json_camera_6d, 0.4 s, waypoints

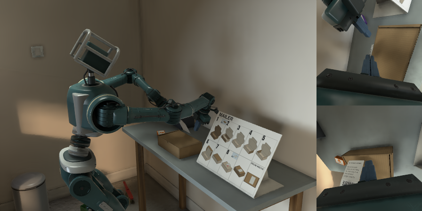R 220 134 1899, -25 81 54, 46 58 -67, 0. L 121 82 1922, 69 67 28, -65 74 -18, 0. Base. Camera 811, -3 -96 -29
{"right": {"position": [0.220, 0.134, 1.899], "rotation": [0.852, -0.082, 0.517, 0.462, 0.584, -0.668], "gripper": 0.000}, "left": {"position": [0.121, 0.082, 1.922], "rotation": [0.325, 0.059, -0.944, -0.646, 0.743, -0.176], "gripper": 0.000}, "base": [0.000, 0.000, 0.000]}

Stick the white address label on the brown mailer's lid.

{"right": {"position": [0.198, 0.147, 1.883], "rotation": [0.847, -0.084, 0.524, 0.469, 0.583, -0.664], "gripper": 0.000}, "left": {"position": [0.114, 0.123, 1.909], "rotation": [0.325, 0.059, -0.944, -0.646, 0.743, -0.176], "gripper": 0.000}, "base": [0.000, 0.000, 0.000]}
